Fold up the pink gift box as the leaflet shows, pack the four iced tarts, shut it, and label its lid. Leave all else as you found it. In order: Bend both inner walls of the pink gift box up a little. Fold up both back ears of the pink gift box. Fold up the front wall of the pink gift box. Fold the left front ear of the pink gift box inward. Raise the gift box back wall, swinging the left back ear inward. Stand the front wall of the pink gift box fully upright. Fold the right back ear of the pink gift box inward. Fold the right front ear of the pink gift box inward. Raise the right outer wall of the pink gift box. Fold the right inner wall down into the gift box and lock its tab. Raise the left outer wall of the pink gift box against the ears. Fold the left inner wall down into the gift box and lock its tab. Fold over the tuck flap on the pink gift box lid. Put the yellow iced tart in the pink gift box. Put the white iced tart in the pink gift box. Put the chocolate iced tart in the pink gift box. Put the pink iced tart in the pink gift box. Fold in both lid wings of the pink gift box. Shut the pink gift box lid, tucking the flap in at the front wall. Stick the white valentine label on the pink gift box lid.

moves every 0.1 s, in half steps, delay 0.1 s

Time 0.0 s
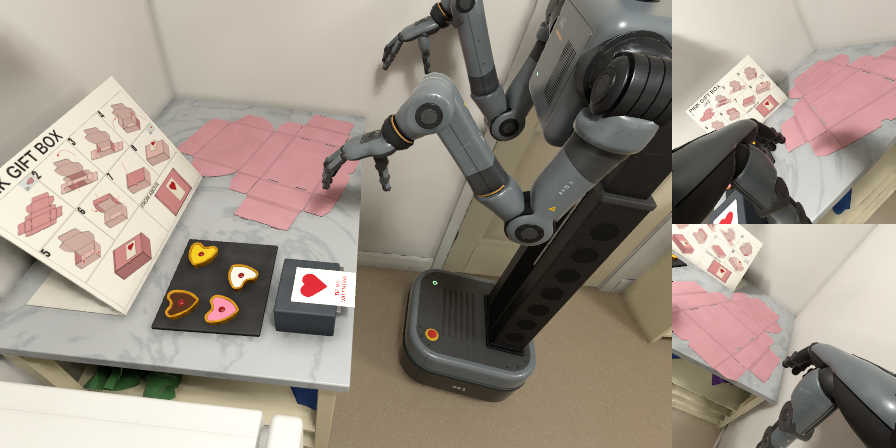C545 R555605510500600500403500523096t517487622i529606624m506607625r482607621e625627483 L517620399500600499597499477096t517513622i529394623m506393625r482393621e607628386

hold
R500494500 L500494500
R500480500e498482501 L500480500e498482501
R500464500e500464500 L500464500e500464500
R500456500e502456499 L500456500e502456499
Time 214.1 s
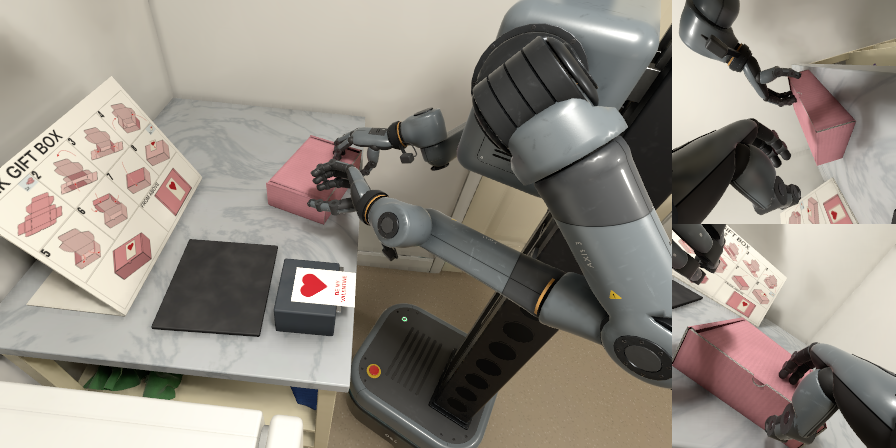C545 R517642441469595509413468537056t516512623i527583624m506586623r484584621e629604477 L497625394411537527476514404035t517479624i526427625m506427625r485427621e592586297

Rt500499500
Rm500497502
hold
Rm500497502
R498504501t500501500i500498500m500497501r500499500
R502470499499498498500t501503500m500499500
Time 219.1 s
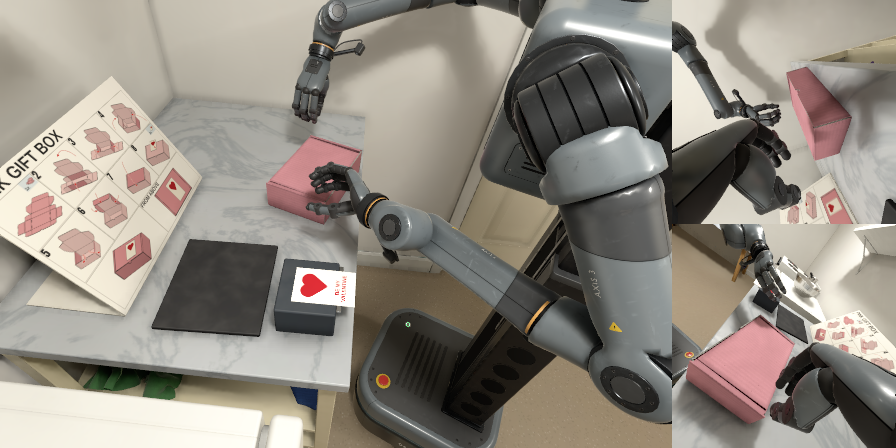C545 R492624472498600500461499408020t517529624i525564625m506565625r486566621e583549504 L496625391410537525479514403035t517479624i526427625m506427625r485427621e591596292

R503500537500508500500e509492504 L482500538500508500500 B488500521
R504500539501506502500 L482498538500508500500 B488500522
R505500541500508500500 L482498538500508500500 B487500522
R505500543500508500500 L481500540500510500500 B487500523
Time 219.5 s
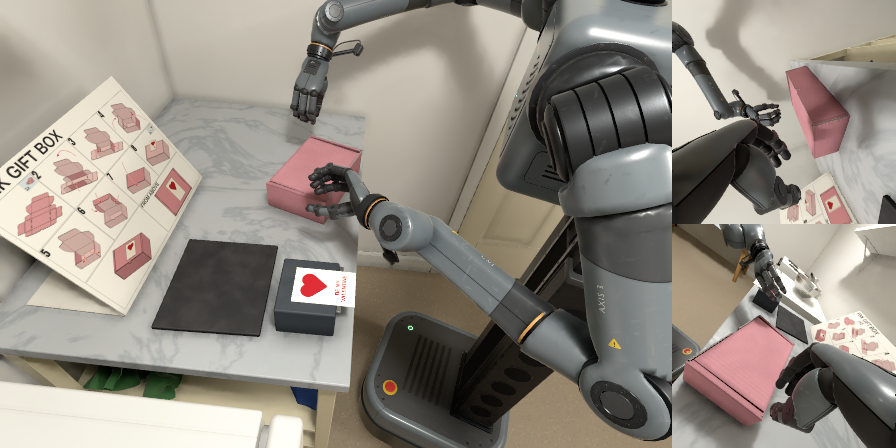C545 R491624471498600500461499408020t517529624i525564625m506565625r486566621e582548501 L496625390410537524480514403035t517479624i526427625m506427625r485427621e590601289

R504500544500508500500 L480500543500510500500 B487500524
R502498545500508500500 L480500543500508500500 B486500524
R503500546500510500500 L480500543500508500500 B486500525
R507500549500510500500 L480500543500510500500 B486500525
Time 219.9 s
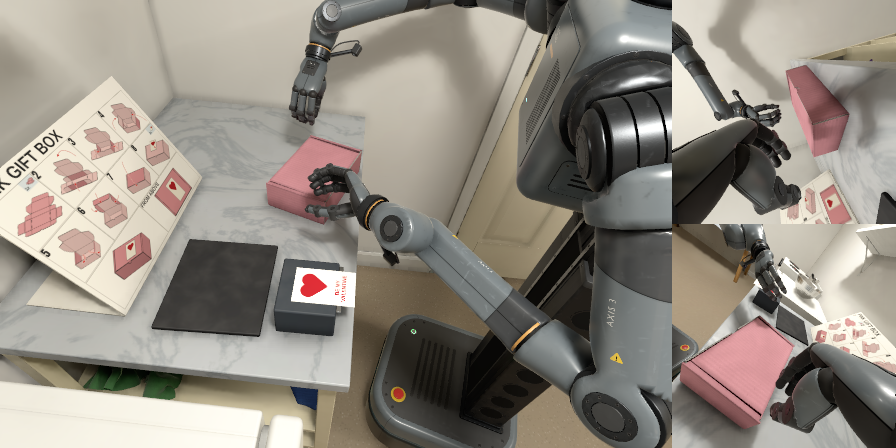C545 R490624470498600500462499407020t517529624i525564625m506565625r486566621e581549498 L495625389410536523480514403035t517479624i526427625m506427625r485427621e588606287

R507500546500510500500 L480498546500510500500 B486500525
R506500547500510500500e507492505 L478498547502510499500 B486500525
R507500549500508500500 L478500547502510499500 B486500525
R505498550500508500500 L480500546500510500500 B486500525
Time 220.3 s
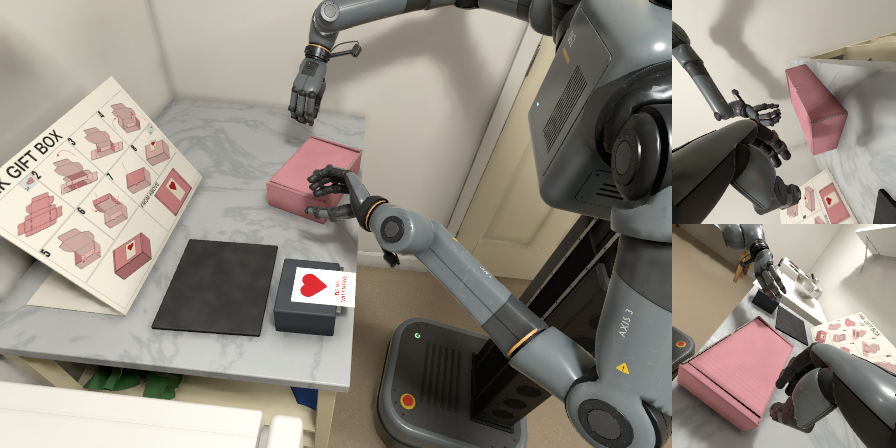C545 R490624469498600500462499408020t517529624i525564625m506565625r486566621e580548495 L495625388410536523481514403035t517479624i526427625m506427625r485427621e588608286

R507500549502510499500 L481500547500510500500 B486500525
R507500549500510500500 L481498547500512500500 B486500525
R508500548500510500500 L481498545499510498500 B486500524
R507500549500510500500 L481500545499510498500 B486500523
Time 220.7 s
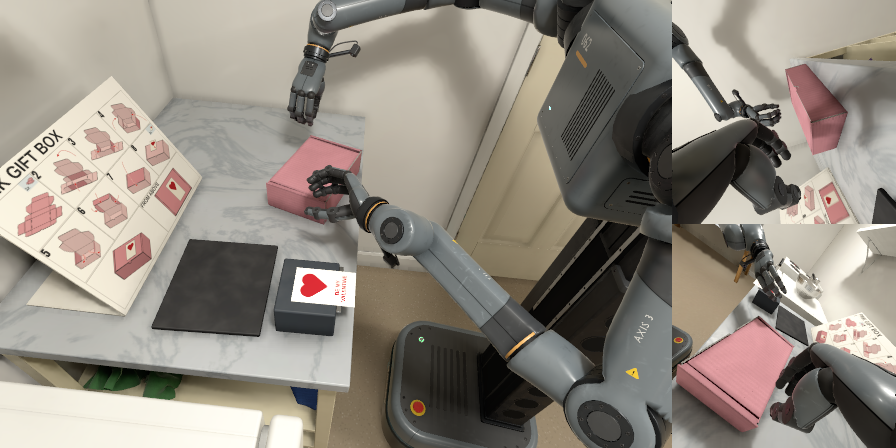C545 R489624469498600500463499407020t517529624i525564625m506565625r486566621e579548492 L495625388410536523481514403035t517479624i526427625m506427625r485427621e587609285

R506500547500510500500 L481500545500510500500 B487500523
R507500546500508500500 L482500542500510500500e457502522 B488500522
R508500544500508500500 L482500542500510500500e459500521 B488500521
R508500544500508500500 L484500541500508500500e457496517 B488500520
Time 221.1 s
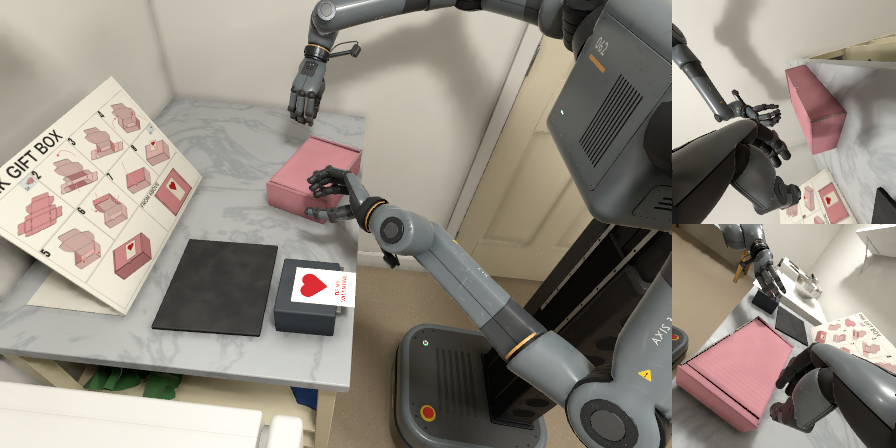C545 R489624469498600500462499407020t517529624i525564625m506565625r486566621e579548489 L495625387410537523481514403035t517479624i526427625m506427625r485427621e588609285

R507500542500508500500 L486498540500508500500e459494516 B489500520
R508500539500508500500 L486498537500508500500 B490500519
R505500538502508499500 L485500536500508500500 B490500517
R507500537502508499500e510492506 L487500535500508500500 B491500515
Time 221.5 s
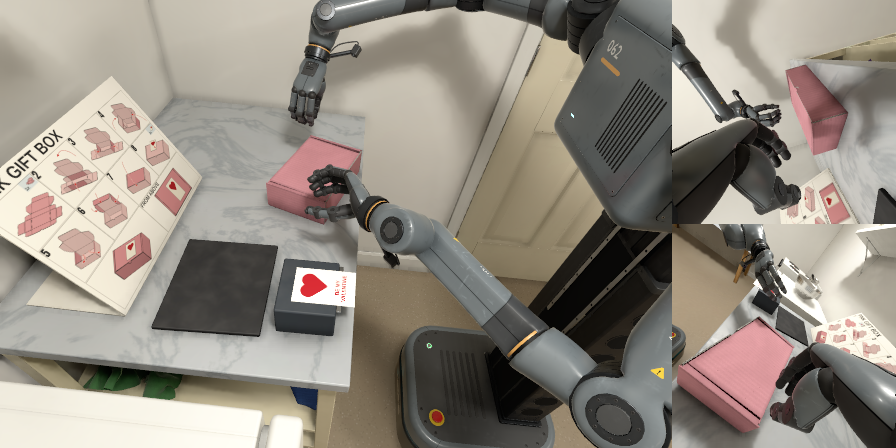C545 R490624469498600500462499407020t517529624i525564625m506565625r486566621e579548487 L495625388410537523481514403035t517479624i526427625m506427625r485427621e589609286

R509500536500506500500e507492505 L489500534500508500500 B491500514
R507498533500506500500 L491500533500506500500 B492500513
R507500528500506500500 L492500527500506500500 B493500512
R507500526500506500500 L493500524500506500500 B494500511
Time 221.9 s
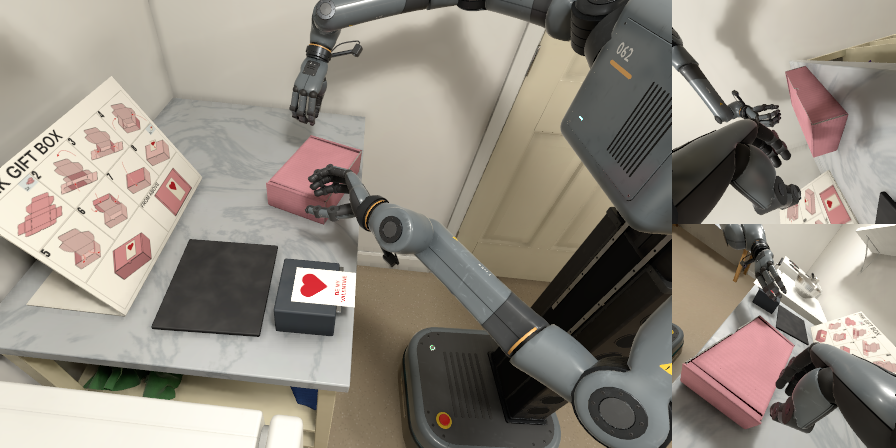C545 R490624470498600500461500408020t517529624i525564625m506565625r486566621e580546486 L495625389410537524480514403035t517479624i526427625m506427625r485427621e589607287

R506500524500504500500 L492500523500506500500 B495500509
R508500523500504500500 L494498522 B496500507
R507500521500504500500 L496500518500504500500 B497500505
R507500517 L499502514 B497500504
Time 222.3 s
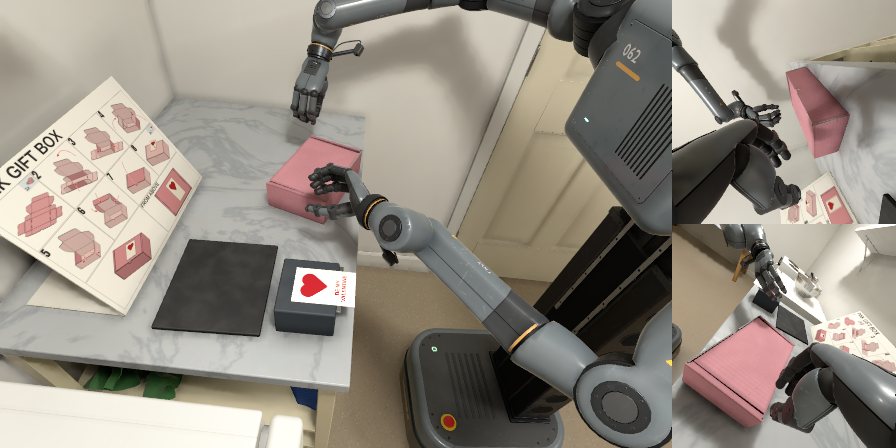C545 R491624471498600500461500408020t517529624i525564625m506565625r486566621e581546485 L495625390410536525479514403035t517479624i526427625m506427625r485427621e589606288

R507500512500502500500 L500500512500502500500
R507500508 L500498509500502500500
R504500507500502500500 L499498507
R503500505 L500500504
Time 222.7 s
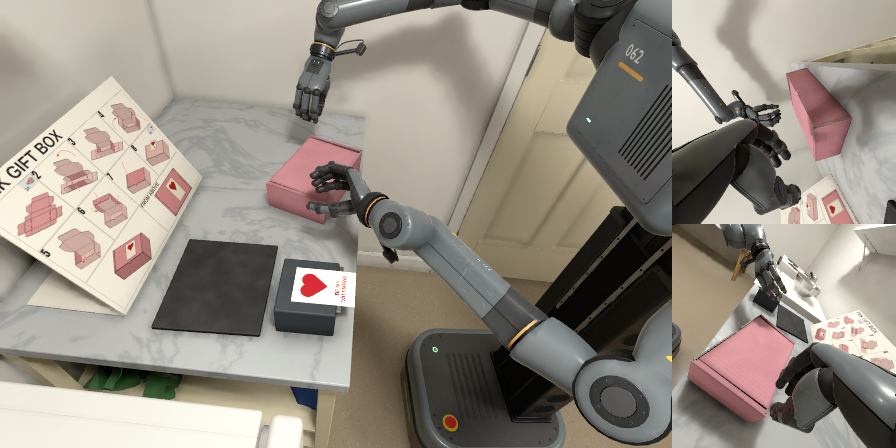C545 R492624473498600500460499408020t517529624i525564625m506565625r486566621e582546485 L496625391410536526478514403035t517479624i526427625m506427625r485427621e589606289

hold
L503500501500502500500
hold
hold
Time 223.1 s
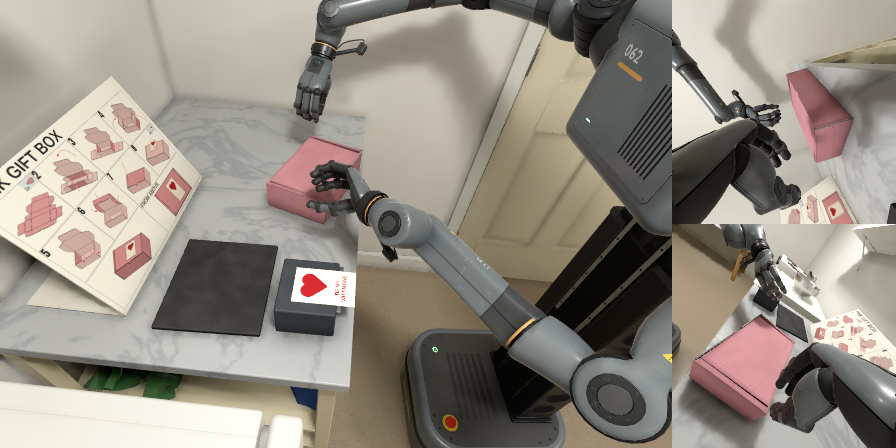C545 R493624473498600500459499409020t517529624i525564625m506565625r486566621e582546486 L496625392411537526477514404035t517479624i526427625m506427625r485427621e588606289

hold
hold
Le489492492
Le483486489
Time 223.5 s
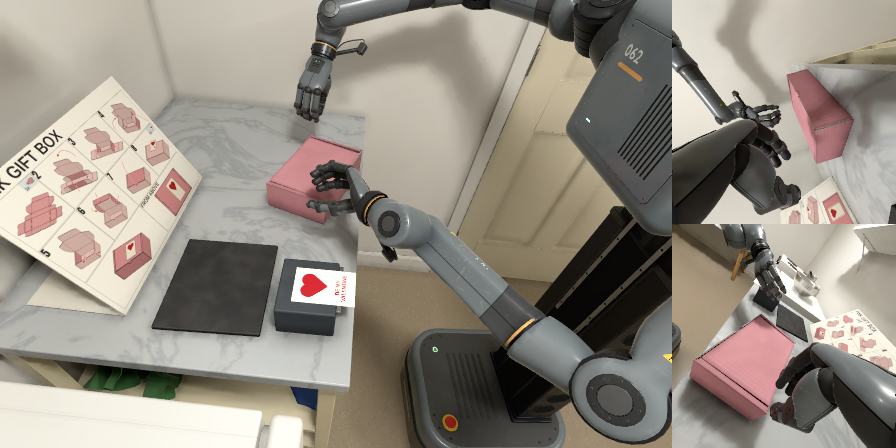C545 R493624474498600500459499409020t517529624i525564625m506565625r486566621e582546486 L496625392411537527477514404035t517479624i526427625m506427625r485427621e588605289

Le483484489
Le483486491
Le483486491
hold
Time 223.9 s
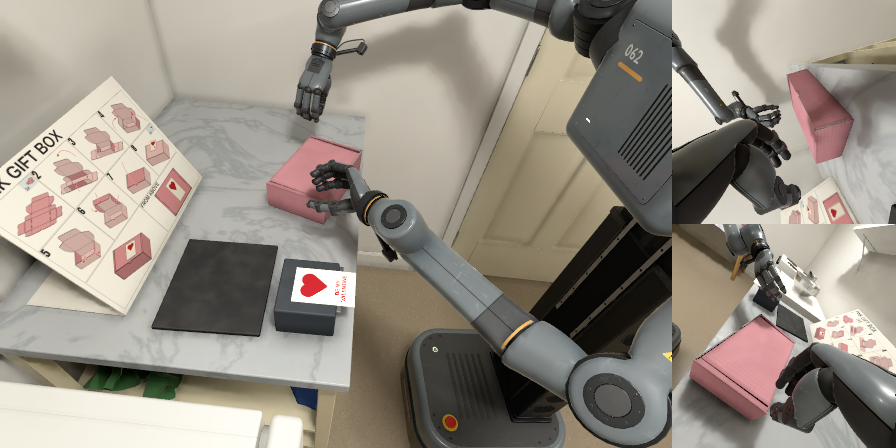C545 R493624473498600500459499409020t517529624i525564625m506565625r486566621e583546486 L496625392411536527477514404035t517479624i526427625m506427625r485427621e584602286

Le487488493
L506494494507494496500
L516488480515484489500
L525484470522478486500
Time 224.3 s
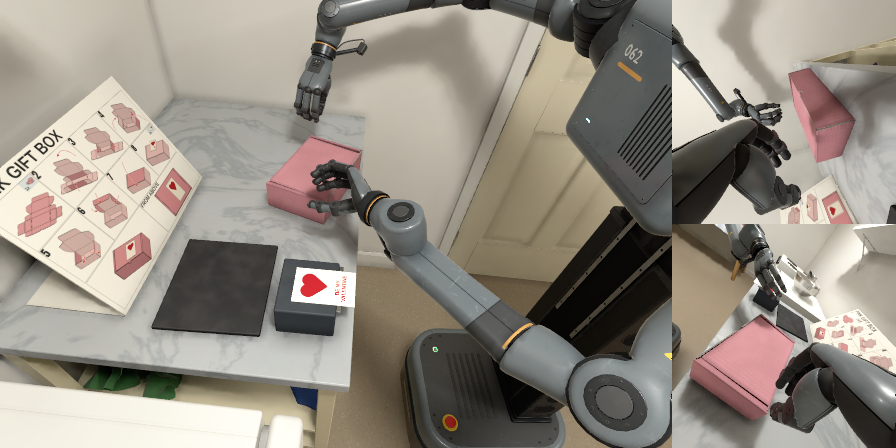C545 R493624474498600500459499409020t517529624i525564625m506565625r486566621e583546486 L497624391411538525480517403035t517479624i526427625m506427625r485427621e583601285

L527482467525476484500e565532498
L528482468526474485500e569532505
L526484469526474485500e572534510
L525488468523474485500e576532517
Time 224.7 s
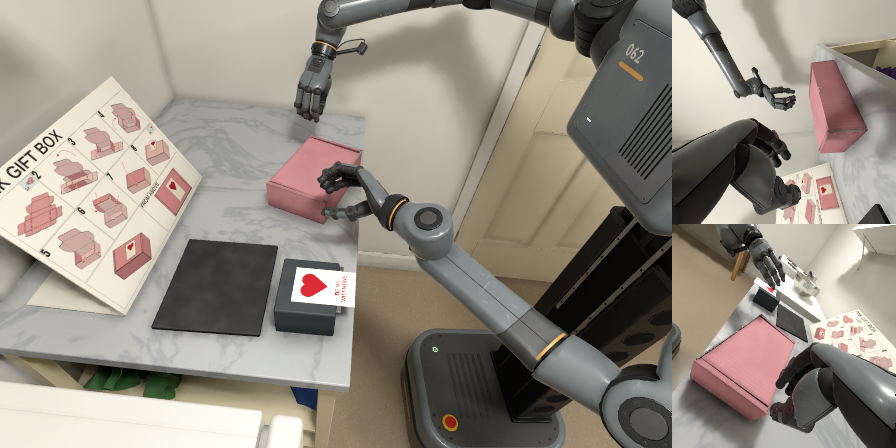C545 R493624473498600500459499409020t517529624i525564625m506565625r486566621e582546486 L503621384412544516501536407035t517479624i526427625m506427625r485427621e596607284

L527488467523476485500e576528522
L529488466524476486500e579526527
L529492466525474484500
L529494466525474484500
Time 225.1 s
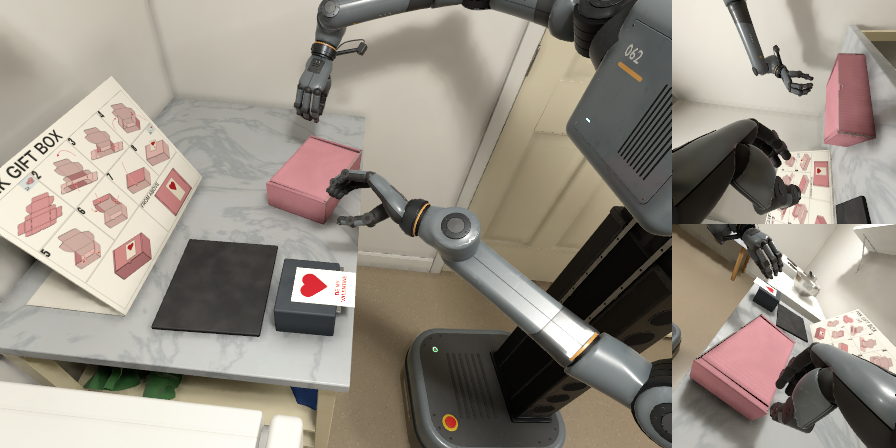C545 R493624473498600500459499409020t517529624i525564625m506565625r486566621e582546486 L509619376415553509523551417035t517479624i526427625m506427625r485427621e612613288

L531494465523474485500
L535496460523474485500
L540498457524474486500
L544500455524474486500
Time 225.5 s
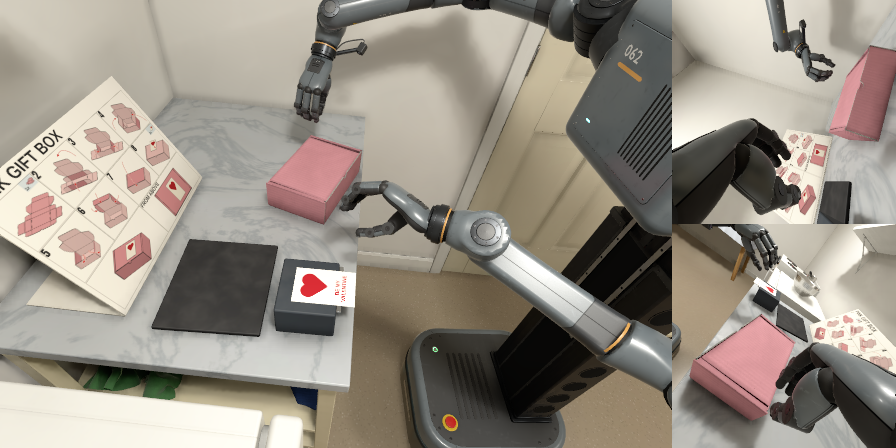C545 R493624474498600500459499409020t517529624i525564625m506565625r486566621e582546486 L516618368421562504544561434035t517479624i526427625m506427625r485427621e630616295

L546500456523476485500e586484530
L547500453525476484500e581478526
L547502453525474484500e575476520
L544504455523474485500e566474516
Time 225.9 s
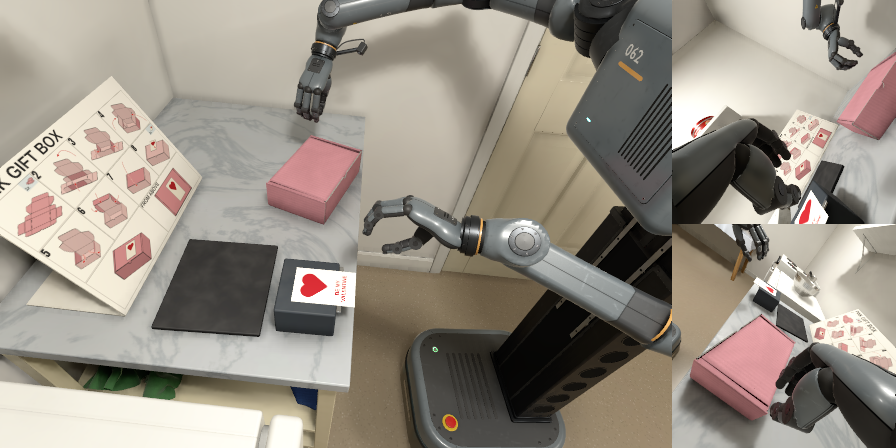C545 R493624474498600500459499409020t517529624i525564625m506565625r486566621e582546486 L527619358429570502562565456035t517479624i526427625m506427625r485427621e649613302

L539504455523474485500e553474505
L530506460523476485500e541480504
L522508465525476484500e524486498
L503516473522478490500t500499500i500501500r500501500e511494503
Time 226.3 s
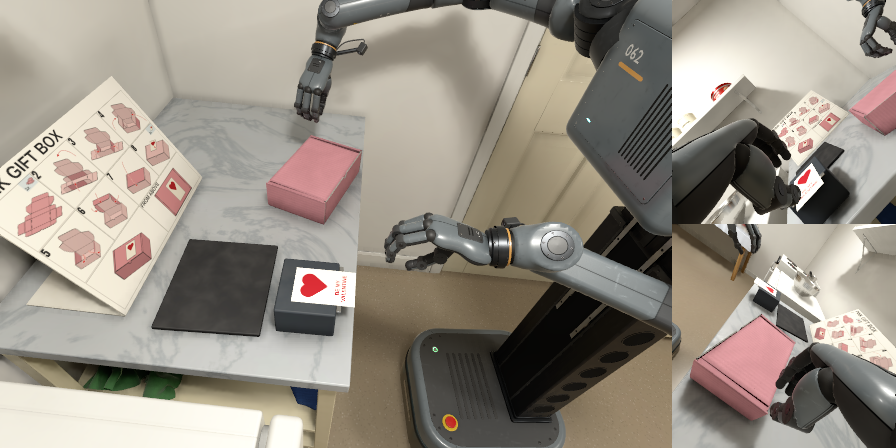C545 R493624473498600500459499409020t517529624i525564625m506565625r486566621e582546486 L535620349437578503576562480035t517479624i526427625m506427625r485427621e661608304

L483532482515484503500e498502508
L467552493509492511500t500497500r500502500e476514493
L455568505504498516500t500493499i500503500m500502500e448524469
L460556506502500515500t500497500i500501500m500501500e447520466
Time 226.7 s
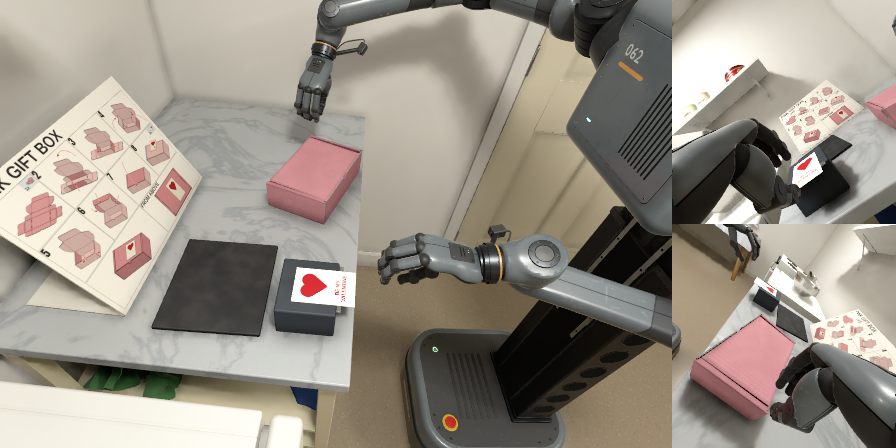C545 R493624474498600500459499409020t517529624i525564625m506565625r486566621e582546486 L531628346434575504575566494033t517478624i526428625m506427625r485428621e661608304

L479528503t499501500m500501500
hold
hold
Lt500501500
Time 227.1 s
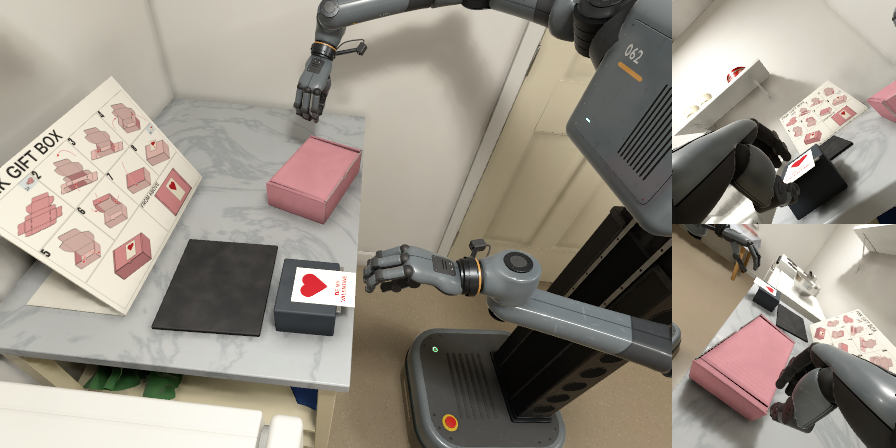C545 R493624473498600500459500409020t517529624i525564625m506565625r486566621e582546486 L526634346431572505572570495031t517477624i526429625m506429624r485429621e653611299

hold
L496504500t500499500
L481516504m500501500
L465528508501500502500m500500501r500501500
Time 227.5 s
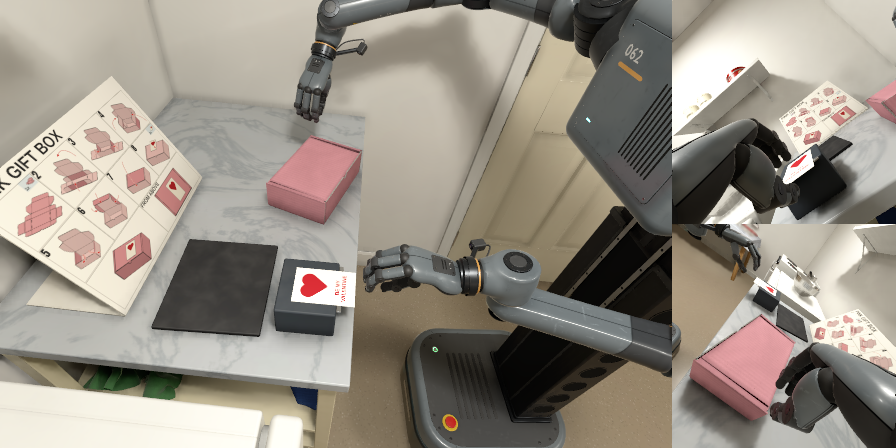C545 R493624473498600500459499409020t517529624i525564625m506565625r486566621e582546486 L526635347431572505572570495032t517477624i526429625m506429624r485429621e653611299

L459526509t500496499i500502500m500501500
L458516507499500503500t500499500m500502500r500502500
L462508505t500497500r500501500
L467502502t500500501i500501500m500503500r500502500
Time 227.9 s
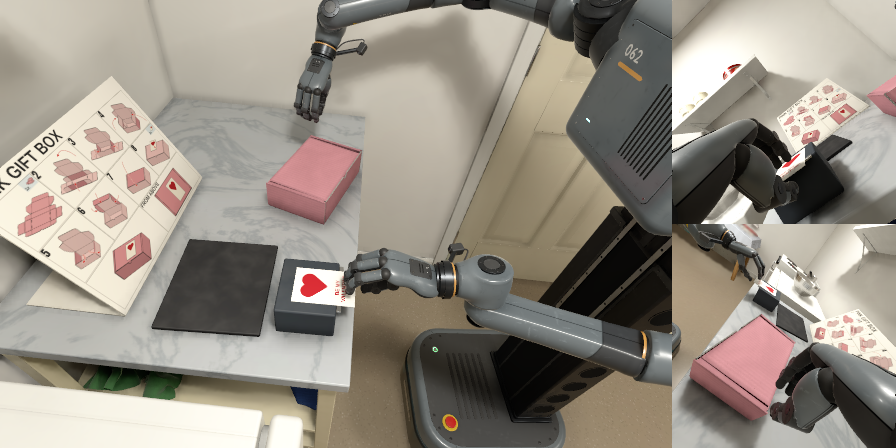C545 R493624473498600500459500409020t517529624i525564625m506565625r486566621e582546486 L517639348429571505570571495028t517475623i526431625m506430625r485430621e644614299

L476500502t500498500i500501500m500501500r500502500
L485498502t501494498i500504499m500502499r500504500
Lt500497500i500504500m500504500
L502498499t500498500i500501500m500501500r500505500
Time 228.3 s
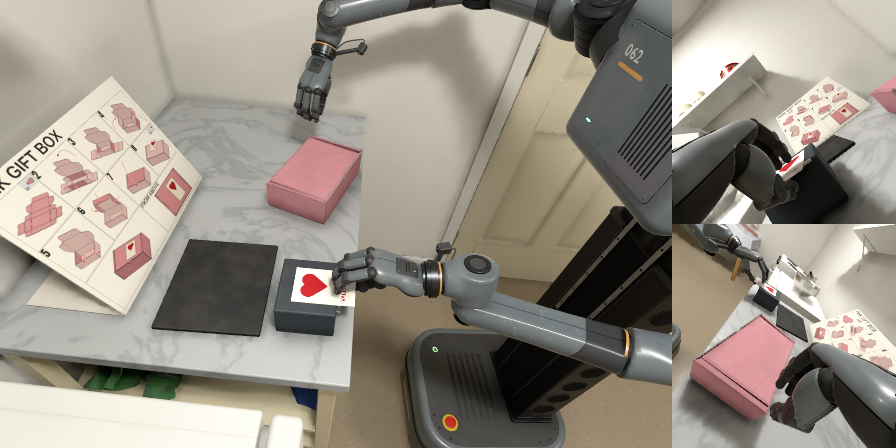C545 R493624474498600500459499409020t517529624i525564625m506565625r486566621e582546486 L512639349429571505570571495022t517471623i525433624m506432624r486433621e639616301

L506498499t500502501m500501501r500502500
L506496499t500497500i500504500m500505500r500505500
L504496500t500496500i500504500m500505500
L504496500m500506499r500505500
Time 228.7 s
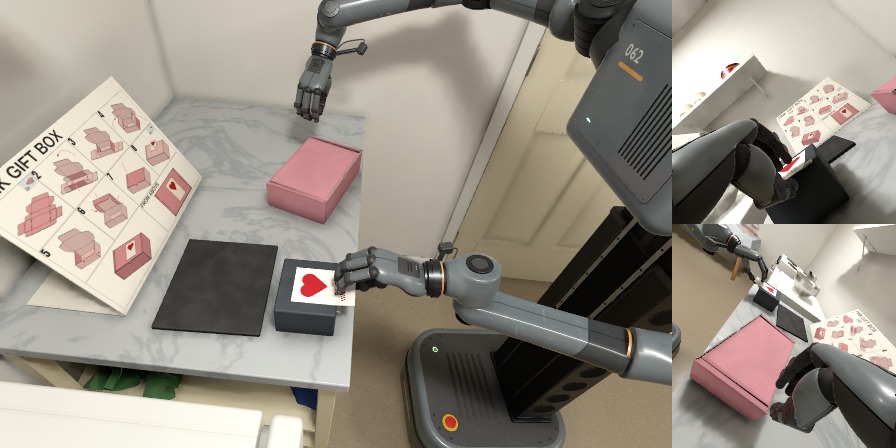C545 R493624473498600500459499409020t517529624i525564625m506565625r486566621e582546486 L513639349429571505570571495018t517470623i525436624m506436625r486438621e640615301

L504496500t500496500i500504500m500505500r500504500
L503496498t500496500i500504500m500504500e501500493
L502496499i500504500e498500492
Lt500499500i500501500
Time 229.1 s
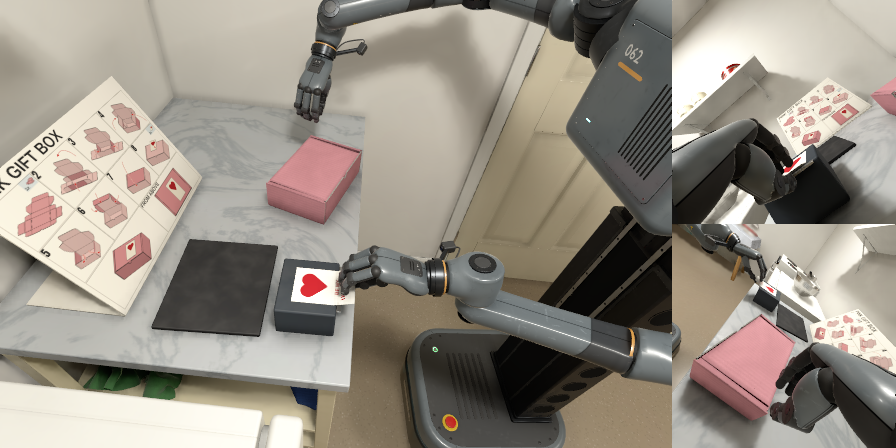C545 R493624474498600500459499409020t517529624i525564625m506565625r486566621e582546486 L514638349429571505570571495008t517465623i525440624m506442625r486442621e641615301

Lt500495498i500503499m500502499
Lt500496500i500504500m500503500r500503500
Lm500505500r500505500
hold
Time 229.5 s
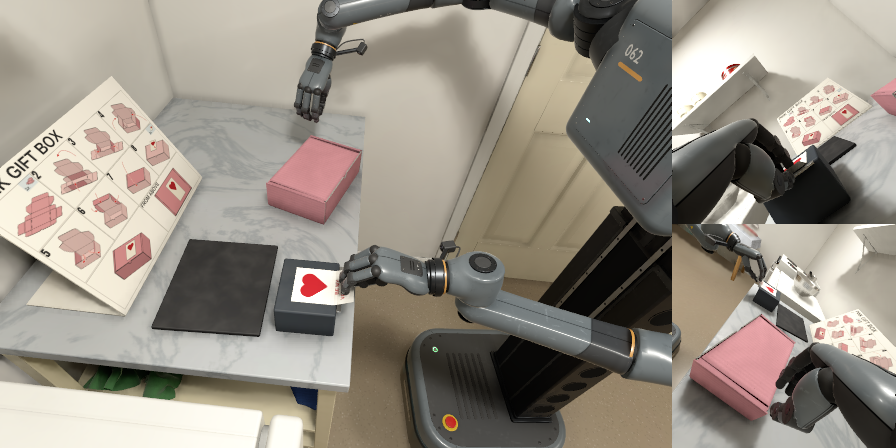C545 R493624474498600500459499409020t517529624i525564625m506565625r486566621e582546486 L514638349429571505570571495001t517462623i524444624m506444624r487444621e640615300

Li500504500m500499500r500504500
Lt500498499i500501500m500501499r500504500
Lt501493498i500503499m500502499
Lt501489496i500504498m500504499r500502499
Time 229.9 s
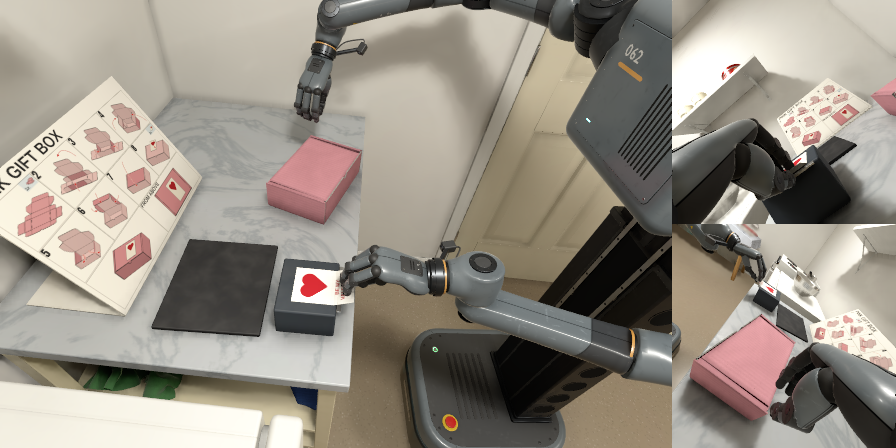C545 R493624473498600500459499409020t517529624i525564625m506565625r486566621e582546486 L514638349429571505570571495000t517462624i524446625m506445625r487448621e640615300

Lm500503499r500502499
Li500504498r500503499
Lm500503498r500503499
hold
hold
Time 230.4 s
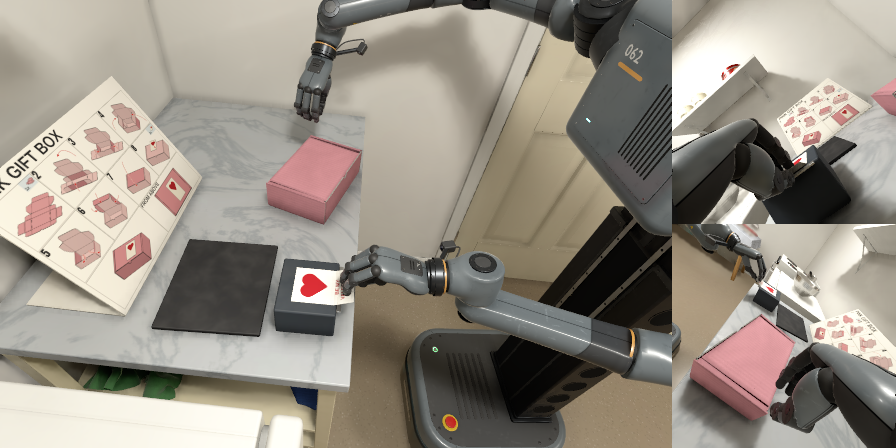C545 R493624474498600500459499409020t517529624i525564625m506565625r486566621e582546486 L514638349429571505570571495000t517460623i524446624m506446624r487448621e640615300

L500486500
L497470499e501500502
L497462499e493500492
L497462499t501493498m500504499e494500494
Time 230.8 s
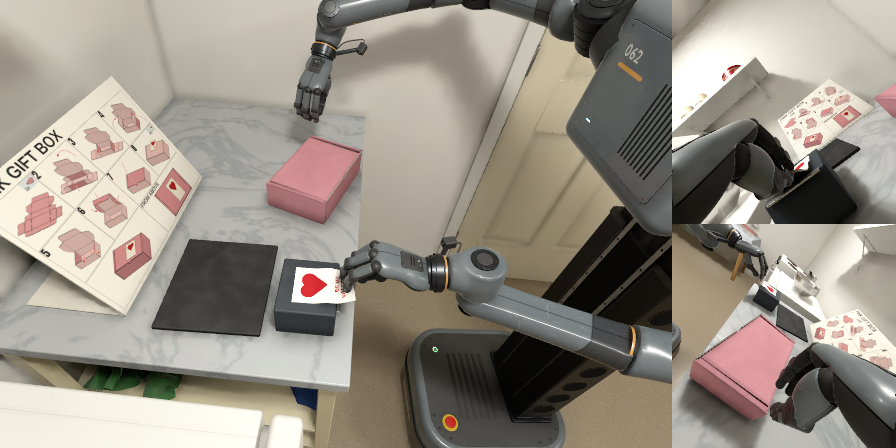C545 R493624474498600500459499409020t517529624i525564625m506565625r486566621e582546486 L513634349429571505570571495000t517458622i524447624m506447624r487450621e641615301

L494458501
L491450500t501497500i500502500m500502500
L491444500t501497499
L494442501i500503499
